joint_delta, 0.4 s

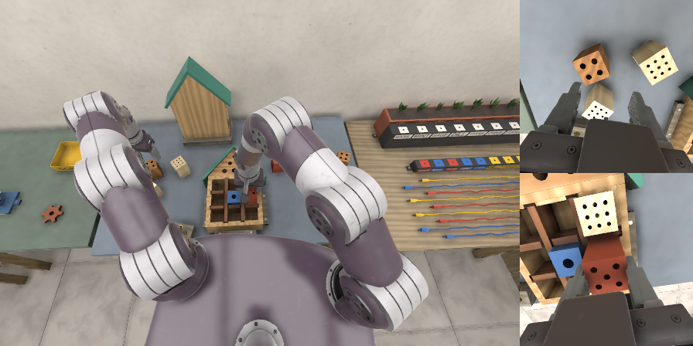R joints -41 53 18 89 0 19 32, 373 85 960, 0 0 -100, 17 -99 0, 50. L joints 37 60 20 59 0 40 -37, 462 492 977, 0 0 -100, -1 -100 0, 65. Torso joints 892. Base. Camera 9 10 1751, 49 5 -87, 11 -99 0

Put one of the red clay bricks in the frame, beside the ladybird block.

R500510502493500495500488 B500500500
